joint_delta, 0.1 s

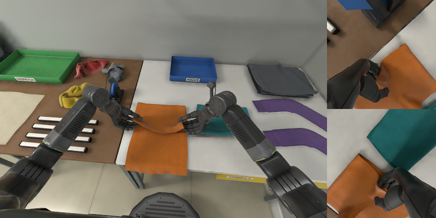R joints 29 23 -36 97 51 -87 124, 447 -53 857, 0 86 -50, 15 -50 -85, 31, tips 15 24 124, 21 70 125, 4 70 126, -13 70 121, -27 72 109. L joints 25 33 -27 97 58 -88 113, 447 152 856, 0 -86 -50, -15 -50 85, 32, tips 15 -23 124, 21 -70 125, 4 -70 125, -13 -70 121, -28 -72 109. Torso joints 354. Base. Head 4 52. Camera 70 6 1438, 61 4 -79, 7 -100 0

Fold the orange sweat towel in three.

R499502501501502500498499t500499500i500500500m500500500r500500500l499500501 L499502502500502500498499t500500500i500500500m500499500r500500500l499500500
